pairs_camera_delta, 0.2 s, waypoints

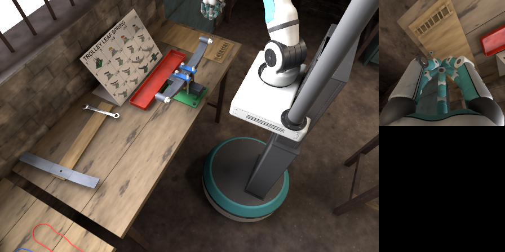R 118 -602 1404, 1 54 84, -91 -34 23, 13, tips 0 -15 146, 13 -4 145, 8 11 145, -9 12 145, -15 -5 145. Base. Camera 1923, 0 -53 -85

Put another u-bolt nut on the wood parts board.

position x=+4 y=+14 z=+52 rotation rx=+0.6 ry=+3.8 rz=+6.5 grip=-12 thumb thumb_x=+0 thumb_y=+11 thumb_z=-6 index index_x=-11 index_y=+1 index_z=-6 middle middle_x=-6 middle_y=-9 middle_z=-6 ring ring_x=+4 ring_y=-8 ring_z=-5 little little_x=+14 little_y=+1 little_z=-8 | base forward=+0 left=+0 turn_left=+0.0
